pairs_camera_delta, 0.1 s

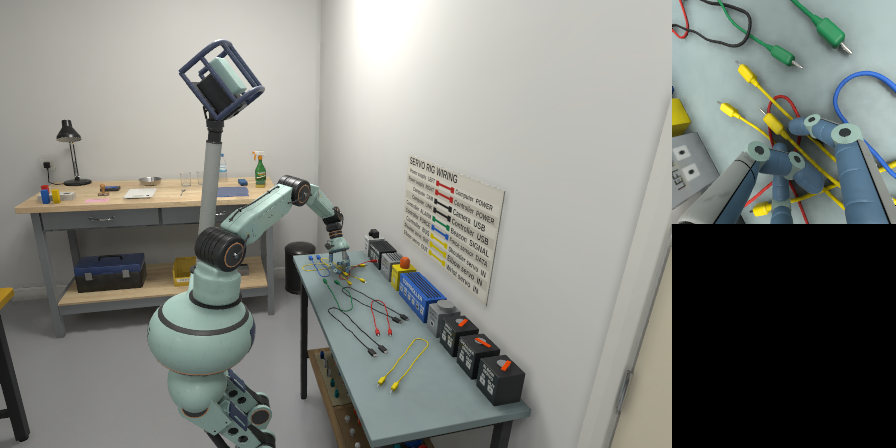R 35 207 1837, 22 97 -14, -48 23 85, 28, tips 0 28 100, 18 5 142, -18 5 143. Base. Camera 795, 3 -95 -32

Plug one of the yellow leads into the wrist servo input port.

position x=+0 y=+0 z=+0 grip=-1 thumb thumb_x=+0 thumb_y=+0 thumb_z=+1 index index_x=-1 index_y=+3 index_z=+4 middle middle_x=+2 middle_y=+3 middle_z=+3 | base forward=+0 left=+0 turn_left=+0.0
